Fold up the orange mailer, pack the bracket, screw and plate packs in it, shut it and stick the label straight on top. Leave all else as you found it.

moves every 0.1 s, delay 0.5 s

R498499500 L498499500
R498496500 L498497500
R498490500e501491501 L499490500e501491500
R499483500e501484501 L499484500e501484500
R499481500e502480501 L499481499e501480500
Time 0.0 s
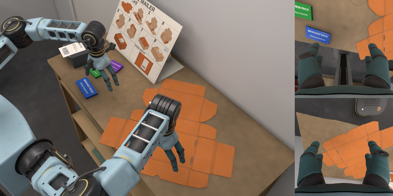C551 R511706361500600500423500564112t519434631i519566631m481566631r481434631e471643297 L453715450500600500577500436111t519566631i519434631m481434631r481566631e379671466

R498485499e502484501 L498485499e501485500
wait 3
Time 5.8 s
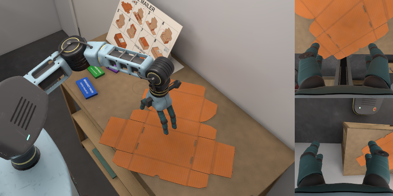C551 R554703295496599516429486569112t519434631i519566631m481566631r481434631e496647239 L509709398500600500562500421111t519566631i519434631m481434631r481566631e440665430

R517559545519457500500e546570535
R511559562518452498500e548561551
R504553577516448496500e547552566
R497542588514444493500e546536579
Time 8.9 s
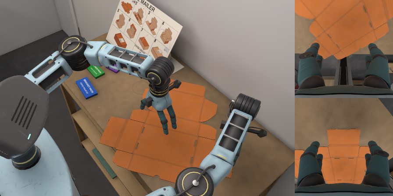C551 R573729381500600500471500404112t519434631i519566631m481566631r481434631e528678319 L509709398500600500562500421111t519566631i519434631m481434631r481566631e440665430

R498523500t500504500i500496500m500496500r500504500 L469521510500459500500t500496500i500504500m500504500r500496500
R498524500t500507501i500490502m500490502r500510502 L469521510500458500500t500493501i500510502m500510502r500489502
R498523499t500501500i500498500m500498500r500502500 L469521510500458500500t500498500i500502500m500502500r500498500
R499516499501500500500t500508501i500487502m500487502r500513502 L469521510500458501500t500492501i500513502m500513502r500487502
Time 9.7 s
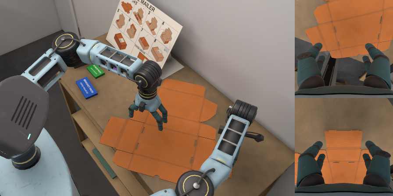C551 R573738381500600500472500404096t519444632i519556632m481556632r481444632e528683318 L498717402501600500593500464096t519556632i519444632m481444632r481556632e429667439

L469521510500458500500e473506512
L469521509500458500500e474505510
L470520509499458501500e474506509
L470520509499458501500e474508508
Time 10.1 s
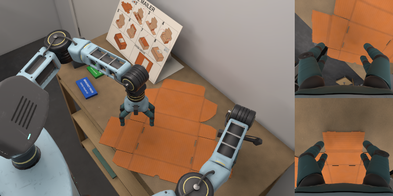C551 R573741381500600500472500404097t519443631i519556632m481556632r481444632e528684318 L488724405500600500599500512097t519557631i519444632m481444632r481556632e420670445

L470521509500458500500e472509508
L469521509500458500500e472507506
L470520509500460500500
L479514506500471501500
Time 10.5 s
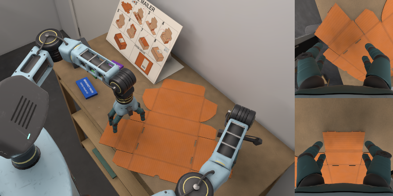C551 R573741381500600500472500404099t519442631i519558631m481558631r481442631e528684318 L478731409501600500582499557100t519558631i519442631m481442631r481558631e411672449

L488507503
hold
R499500499
L500500499500500500500
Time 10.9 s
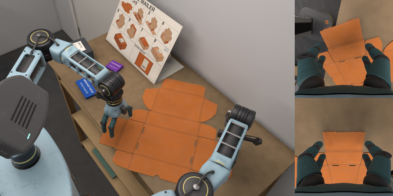C551 R573741381500600500472500404099t519442631i519558631m481558631r481442631e528684318 L468739412501600500546499589100t519558631i519442631m481442631r481558631e401674451

hold
R498508499 L500508499
R499524498 L499524498
R499533498 L499532498
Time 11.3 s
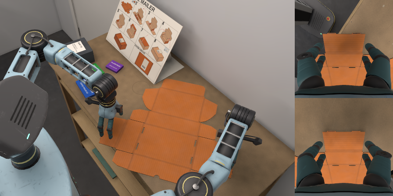C551 R573741381500600500472500404099t519442631i519558631m481558631r481442631e528684318 L464741413500600500528500596100t519558631i519442631m481442631r481558631e398675451

R499530498 L499529498
R499522499 L500522499
R498516499 L499517499
R498512498 L499512499
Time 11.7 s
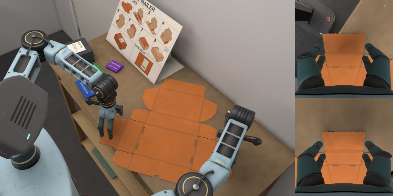C551 R573744381500600500472500404099t519442631i519558631m481558631r481442631e528685318 L464744413500600500528500596100t519558631i519442631m481442631r481558631e399676451

L499507499
hold
Ri500501500m500501500
Lt500499500
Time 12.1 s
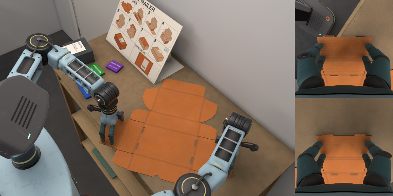C551 R573753381500600500472500404099t519442631i519558631m481558631r481442631e527689319 L464753413500600500529500596100t519558631i519442631m481442631r481558631e400680451

Rt500501501
R499505499500501500500r500501501 L499506500
R498505494500503500500m500502501 L500505505500502500500
R497505488500506500500i500502501 L502504511500506500500m500500499
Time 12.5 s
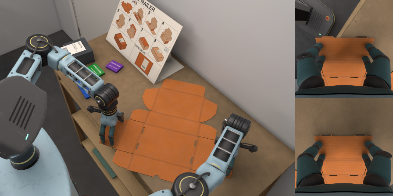C551 R572753381500600500472500404099t519441631i519557631m481557631r481441631e526689320 L464753413500600500529500596100t519559631i519442631m481442631r481558631e400680451

R494505480500510500500 L506504519500510500500
R492505475500513500500t500502500i500501500m500502500 L509504525500513500500i500501500m500501500
R489505472500515500500m500501500r500502501 L511504527500514500500i500502500
R487505472500515500500t500505501i500492501m500493501r500509502 L513504528500515501500
R486505472500515500500t500510502i500485502m500485502r500516502 L514504527500515501500i500503500
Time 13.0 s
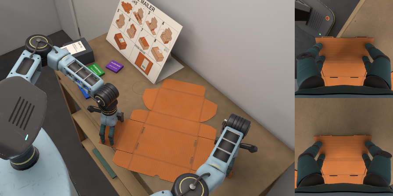C551 R572753379500600500470500405101t519441631i519558631m481557631r481441631e527690318 L464753414501600500531500595100t519558631i519441631m481441631r481557631e400680451

R484505472500515500500i500486502r500516502 L515504527500515500500i500503501m500502501
R483506473500515500500t500504501i500494501m500494501r500508501 L517504526499515500500t500501500i500503501r500501500
R482507474501515500500t500498500i500503500m500503500r500501500 L518504525499515500500t500501500m500503501
R481508475501515499500t500496499i500508499m500508499r500496499 L519504524500515500500i500504501r500501500
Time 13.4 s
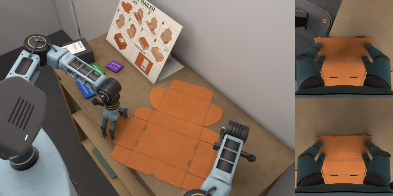C551 R569753371500600500455500410098t518443631i519557632m481557632r481442631e531690306 L467753422501600500545499589100t519557631i519440630m481441630r481557631e399680451

R480508476500515499500t500496499i500507499m500511499r500495499 L520504523500516500500t499501500i500504501m500504501e515499498
R478508476500515499500t500496499i500506499m500513499r500495499 L521504522500516500500i500505501
R478507478500515499500t500495499i500508498m500519498r500493499 L522504521500515500500t499501500
R479507480500514499500m500520498r500494499 L520504518500513500500i500505502
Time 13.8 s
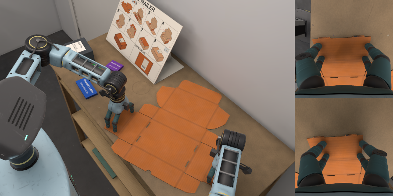C551 R564753363500600500441500419080t518450633i519546633m481542633r481452633e533689294 L472753430501600500559500581100t519557631i519440630m481440631r481558631e401681451

R482507484500511499500m500521497 L517504515500511500500m500505502
R488506490500507499500i500502500m500518497 L511504510500507500500i500505502
R494504494m500509497 L506502505
R497503497t500503501m500497501 L502493502m500505501
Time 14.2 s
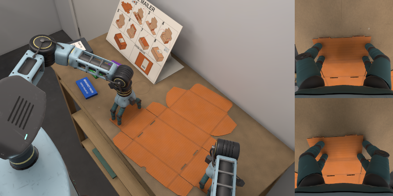C551 R557753355500600500426500432095t519443632i519555632m481548632r481445632e533689284 L479753438500600500573500568100t518558631i519441630m481441631r481558631e405680450

Rt500504501m500492502 L501482500500502500500t500494501i500508501m500508501r500494500
R498506499r500503501 L499477498500504499500t501488500i500511500m500511500r500488500
R498509499t500504501r500503501 L497477494500508498500t501488500i500509499m500509499r500488500
R498510498t500505501m500497500r500503501 L495484491500513496500t500490496i500509497m500509497r500488496
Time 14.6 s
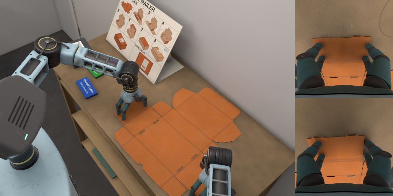C551 R553754352501600501421501438102t518439630i519558631m481567629r481440630e532689279 L483753441500600500578500562100t518558631i519442631m481442631r481558631e409681450

Rm500497500r500504501 L494492489500518495500t500488487i500510489m500510489r500488488
Rm500497500 L494497489499520495500t500483482i500514484m500514484r500483482
Rt500506502m500497501r500505502 L494498489499521494500t500486485i500515484m500515484r500486485
L494498488499521494500t500490489i500512487m500512487r500489488
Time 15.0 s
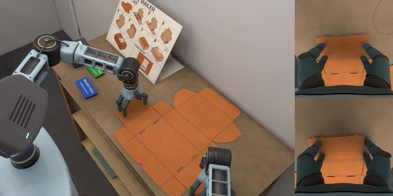C551 R553754352502600501421502438102t518440631i519558631m481560631r481440630e532689278 L483747440502600500582499557077t519547631i519453631m481453631r481548631e408678450

Rm500497501 L494498488499521494500t500494495i500509491m500509491r500492493
Rt500507501r500506502 L493498488499521495500t500498497i500503496m500503496r500498497
L493498488499521495500t500498499i500502498m500502498r500498498
Ri500499500m500496501 L494498488499522495500t500498499i500503499m500503499r500497499
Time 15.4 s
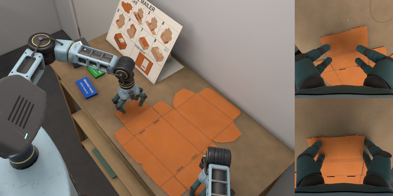C551 R553754352502600501421502438102t518440630i519558631m481559630r481440630e532689279 L481745437507600498591494540046t519530615i519467618m481467618r481531616e403678451

Rt500506502r500507502 L494498488499522494500t500492496i500511494m500511494r500489494
L494497488499521494500t500498499i500502499m500502499r500497499
L494497488499521494500t500502501r500501500
Rt500506502i500499501e500503502 L494498488499521494500i500496502m500496502r500504502e488499500
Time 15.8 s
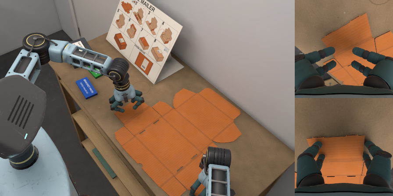C551 R553754352502600501421502438101t518442631i519559631m481559631r481440631e532689279 L479744433513599495598487514033t519524609i519475610m481475610r481525610e398679451

Rm500496502r500508502 L494498488499521495500
Rm500495502 L494498489499521495500
L494498489499521494500
Rr500508502 L494498488499521494500
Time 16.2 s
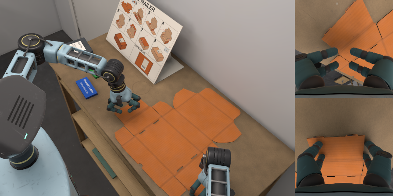C551 R553754352502600501421502438100t519442631i519558631m481559631r481440631e532689278 L477744429518598491598481492025t519521608i519479608m481479608r481520608e394680452

L494498488499521494500
Ri500498500 L494498488499521494500
Rt500507501r500509502 L494498488499521495500
Rm500494501 L494498488499521495500
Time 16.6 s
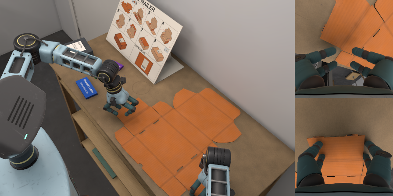C551 R553754352502600501421502438100t519442631i519559631m481559631r481441631e532689279 L475743425521597485592475469029t519523609i519477609m481477609r481523609e390679452

L494498488499521495500
Ri500498501 L494498488499522494500
Rt500506502 L494498489499520494500
Rm500493502r500509502 L496499492500514496500
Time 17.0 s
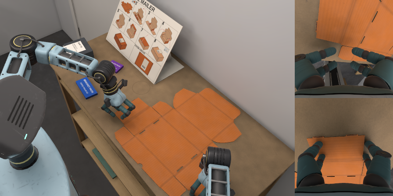C551 R553754352502600501421502438100t519442631i519558631m481559631r481441631e532689279 L473742421524595479580469448030t519523609i519477609m481477609r481523609e386680451

L498499495500508498500
Rr500510502 L500500498
hold
hold
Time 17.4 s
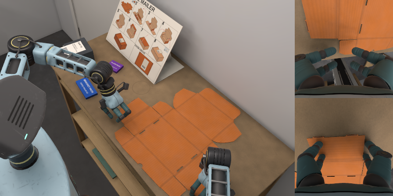C551 R553754352502600501421502438100t519442631i519558631m481559631r481441631e532689278 L471741417524593472562464431030t519523609i519477609m481477609r481523609e384681451

Rm500493502
hold
hold
L501500499
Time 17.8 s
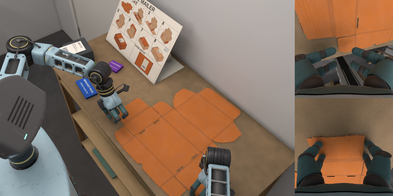C551 R553754352502600501421502438100t519442631i519558631m481559631r481441631e532689279 L470741416523593471557462427030t519523609i519477609m481477609r481523609e384682451

hold
Rm500492502
Rr500510502 L501500499
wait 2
R501500501499499502500 L501505498500499500500
R504492503499498502500 L502509497500498500500
R508492507499496502500 L502513495500498501500
R510498509499495501500i500501500 L501513495500497501500
R507507507t500497499m500500499r500496500 L500514495
R503514503t500495499m500505499r500492499 L500514495500497500500
R500514500m500506498r500491498 L500514495e504501501
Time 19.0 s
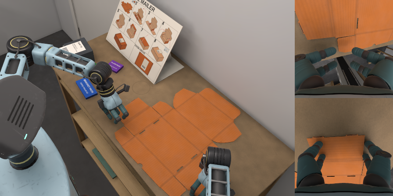C551 R553753352502600501422502438098t519443632i519557631m481558631r481443631e533689279 L470742416524593471557462427030t519523609i519477609m481477609r481523609e384682451

Rt500497499m500506499r500490498 L502514496500498500500
Rm500507499r500492498 L502511497500498500500
R500513499i500500499m500508499r500492498
Rm500509499 L501502499
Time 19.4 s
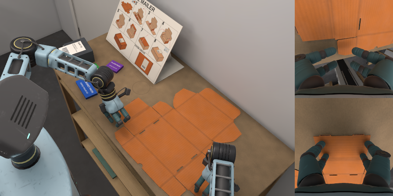C551 R556753355501600501425501434096t519445632i519558632m481553632r481449633e533689282 L471747414524593471560463429030t519523609i519477609m481477609r481523609e386683451

Rt500498500r500496499
Ri500499500m500509499r500501500
Rm500509499r500503501
Rt500497500 L502504499
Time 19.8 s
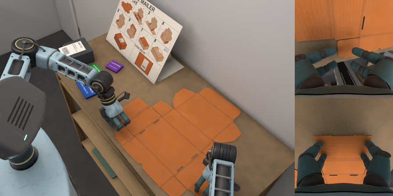C551 R557753355500600500425500434099t519443631i519559631m481554631r481441631e533689283 L471751413524593472561463430030t519523609i519477609m481477609r481523609e387684451

Ri500499501 L504512498
Rr500502501 L505516497
Rt499497499 L504516497
Rm500501500r500503501 L504512496
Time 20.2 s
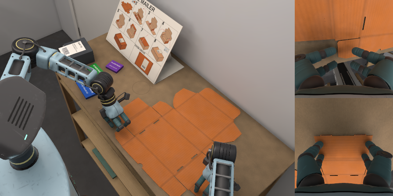C551 R557753355500600500425500434099t519443631i519558630m481557631r481439630e533689283 L471751413525593472561463430030t519523609i519477609m481477609r481523609e387684451

Rm500499500 L505507494
Rm500498500 L507503493
Rm500497501r500503501 L508501492
Rt501500500i500498502m500496501r500504501 L507496493498500498500
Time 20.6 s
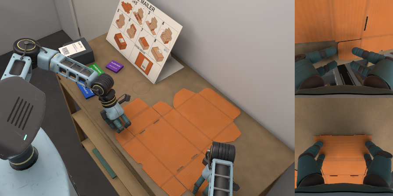C551 R556753355501600500424501434100t519442631i519558630m481563630r481440631e533689283 L472755413524593472561463430030t519523609i519477609m481477609r481523609e389685452

Rm500496501 L505488495495500495500
Rt501501501m500495501 L504482495490500492500
Rm500495501r500505501 L504477495486500488500
Rt500501500i500497501m500495501 L505476494483500485500i500503499m500504499
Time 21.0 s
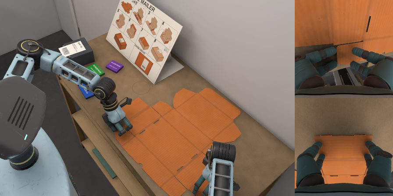C551 R557753356500600500425500434102t518440630i519559630m481563630r481440631e533689284 L473757411524593472561463430029t519523609i519477609m481477609r481523609e391686452

Rt500502500m500495501 L507476493481500483500i500504498
Rm500495501r500505502 L509477491483500485500i500505498m500505498
Ri500497501m500495501r500506502 L512480488
Rt500503501m500495501 L509486492
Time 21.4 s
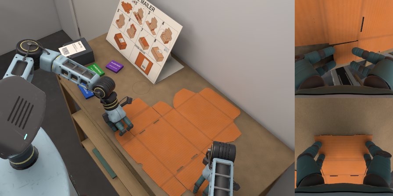C551 R557753356500600499425500434102t519440631i519559631m481561631r481441630e533689284 L474753410530589466559455433032t519523609i519474610m481474610r481523609e387686451

Rm500495501r500507502 L501493501501500500500i500501501
L493504510503500502500i500500502m500500502
Rt500503501r500507502 L488513514i500499501m500499501
Rm500494501r500507502 L489522513i500498501m500498501
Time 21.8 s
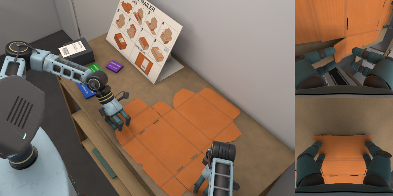C551 R556753355500600499425500434102t519440630i519558631m481559631r481440630e533690284 L476745408544575450550434444030t519523609i519477608m481477608r481523609e379687450

Rt499504502i500496502m500494502r500508503 L491527509
Rt499504501 L495525504501500501500t500499499i500502499m500502499r500498499
Rm500494502 L499517497t500496498i500507497m500507497r500493497
Rr500508502 L501510492501500501500t500495500i500504500m500504500r500496500e507500501
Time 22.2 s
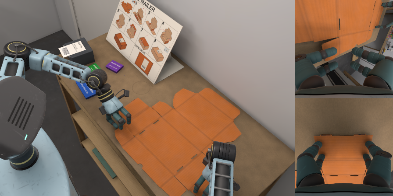C551 R557753356500600500425500434102t519441631i519559631m481559630r481441631e533689284 L476743409544575450549433444028t519523609i519479609m481479608r481523609e377687450

Rt500503501i500495501m500493502 L503506488501500501500t500496501
L504504489501500501500t500498500i500503499m500503499r500497499
Rr500509502 L504503491t500496497i500508496m500508496r500492496
L504502494t500495497i500509495m500509495r500491495
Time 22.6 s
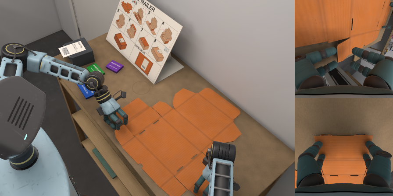C551 R557753356501600500425500434101t518442631i519559631m481559631r481441631e533689283 L472751412544575451550434444027t519523608i519479609m481479608r481522609e376689449

L504501494t500495498i500508497m500508497r500492497
Rr500509501 L504501495t500496498i500506498m500506498r500494498
Rt501503500i500494501m500492502 L504501495t500495499i500506499m500505499r500495499
Rr500509501 L504501496t500495498i500505498m500505498r500495499
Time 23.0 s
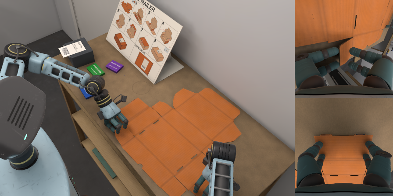C551 R557753356500600500425500434100t518442631i519559631m481559631r481441631e533689283 L473753409543576451550435443018t519518608i519483608m481483608r481517608e379689450

Ri500494502 Li500506498m500506498r500495499
L503501497497499505500i500506497m500506497r500494499
L503500498490496514500t500498499m500506497r500494498
Rt500503501 L504499498484494522500i500506496m500507496r500493497
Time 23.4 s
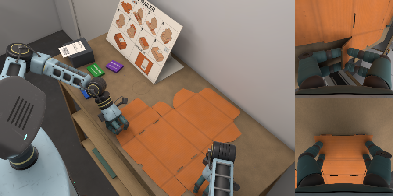C551 R557753356500600500425500434100t518442631i519559631m481559631r481442631e533689283 L474754407543576451551435443003t519512606i519492604m481492604r481508604e380689450

Rr500509502 L505497499480492527500i500504497m500507495r500494497
Rt500503502 L506496500479492530500t500498499i500502499m500504497r500498498
Rr500509503 L507496500479492531500t500499500i500499500m500501499r500501500
Rm500492502 L509496500479489530500
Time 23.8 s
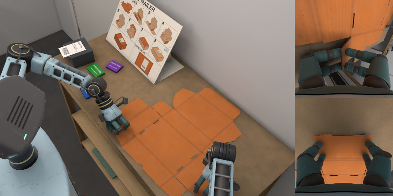C551 R556753356500600500425500434100t519442631i519558631m481559631r481442631e533689284 L474753407541576450553435445000t519509605i519493605m481493605r481508604e381689450

L510496501481484528500
Rr500508502 L511497501484477525500t500501502i500499503m500504498r500502504e511500500
L511499500487472522500t500498500i500502501m500510494r500498501
Rt500503500r500507502 L510501499489468519500t500495498i500506498m500514491r500494498
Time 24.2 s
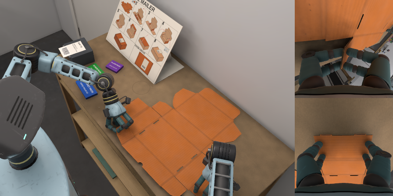C551 R556753355500600500425500434100t519442631i519558631m481558631r481443631e533689284 L475751408522572434576445466002t519513606i519494605m481488608r481506603e390690451

L510502497491466517500t500492496i500508495m500517489r500492495
L509502495492465517500t500493496m500514491
L508501494493465517500t500494497i500502499m500509494r500499500
Rt500501500 L508501494494464517500t500495497i500499501m500508496r500501502
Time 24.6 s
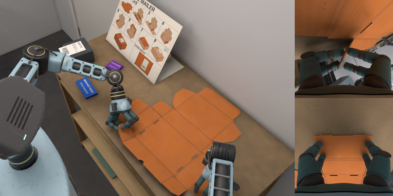C551 R556753355500600500425500434100t519442632i519558631m481558631r481443631e533690283 L477749408518564425592462489005t519515607i519493606m481483610r481508606e394691451

Rr500506501 L509500494494464516500t500497498i500498502m500506497r500502503
L510499495492466517500t500498499i500497502m500504499r500503503
Rm500493502 L511498499488469518500t500499500m500503499
Rt500500501i500495501 L510498501488476516500t500500501m500502500r500502502
